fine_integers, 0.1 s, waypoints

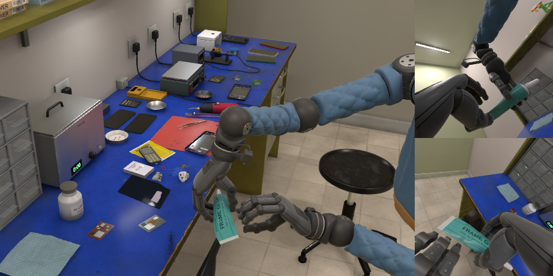R 680 -171 916, -33 17 -93, 89 -26 -37, 34, tips 17 20 123, 26 73 124, 6 69 124, -14 66 120. L 649 -102 930, 90 -28 -33, -32 9 -94, 30, tips 17 -24 124, 26 -70 125, 6 -70 125, -15 -70 121. Camera 1112 643 1616, -38 -79 -48, -91 41 3
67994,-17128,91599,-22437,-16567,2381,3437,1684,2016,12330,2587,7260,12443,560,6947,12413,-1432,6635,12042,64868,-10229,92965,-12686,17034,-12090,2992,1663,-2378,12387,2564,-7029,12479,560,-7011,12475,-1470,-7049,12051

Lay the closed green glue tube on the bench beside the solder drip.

66464,-20137,90677,-22262,-16582,2454,1981,1783,3089,12161,2494,6554,12304,560,6755,12378,-1437,6553,12054,63967,-9861,93195,-12612,17094,-12163,3010,1671,-2357,12390,2589,-7034,12478,560,-6939,12476,-1470,-6997,12066
